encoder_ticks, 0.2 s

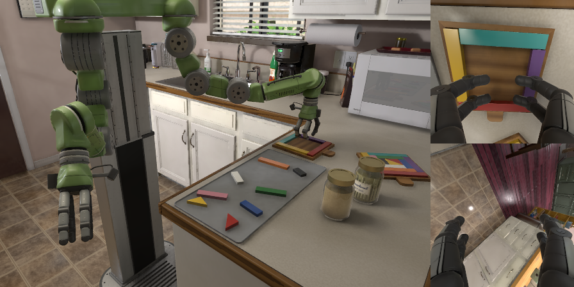R joints 35 -23 55 97 36 -110 27, 468 -462 1090, 51 -35 -79, 72 -32 61, 126, tips 18 -74 147, 18 74 147, -18 74 147, -18 -74 147. L joints 39 22 44 40 48 -132 -82, 498 538 1007, 0 1 -100, 1 100 1, 38, tips 18 27 131, 18 -27 130, -18 -27 131, -18 26 130. Torso joints 820. Base. Camera 1008 -638 1517, -61 68 -41, 75 66 0
2443,1782,2671,3153,2456,797,2354,126,18,-74,147,18,74,147,-18,74,147,-18,-74,147,2493,2295,2550,2498,2598,543,1121,38,18,27,131,18,-27,130,-18,-27,131,-18,26,130,820,0,0,2048

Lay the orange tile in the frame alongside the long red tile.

2443,1798,2649,3169,2463,784,2361,126,18,-74,147,18,74,147,-18,74,147,-18,-74,147,2443,2181,2664,2526,2645,480,1234,37,18,27,131,18,-27,131,-18,-27,131,-18,26,130,819,0,0,2048
